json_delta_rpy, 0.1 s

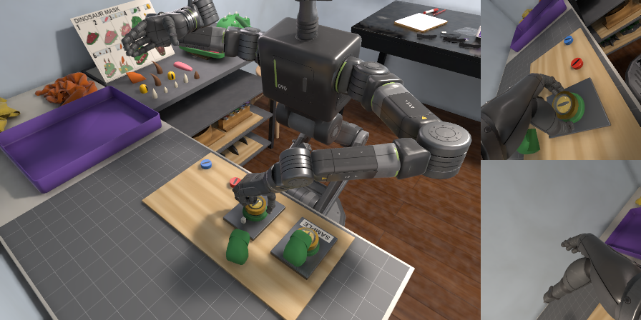R 510 -153 435, 77 63 -10, 63 -77 -1, 96, tips 15 -12 123, 21 106 124, 4 106 125, -13 107 122, -28 104 102. L 483 155 57, 0 0 -100, -18 98 0, 65, tips 15 -8 124, 24 -87 126, 7 -88 126, -10 -42 57, -22 -41 51. Base. Camera 934 515 733, -55 -50 -67, -66 75 -2

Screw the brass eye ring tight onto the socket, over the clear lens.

{"left": {"position": {"x": -0.4, "y": -0.4, "z": 0.3}, "rotation": {"roll": -0.1, "pitch": 0.1, "yaw": 7.6}, "grip": 0.70, "middle": {"middle_x": -0.5, "middle_y": 0.9, "middle_z": 0.4}, "little": {"little_x": 0.0, "little_y": 0.1, "little_z": 1.4}}}
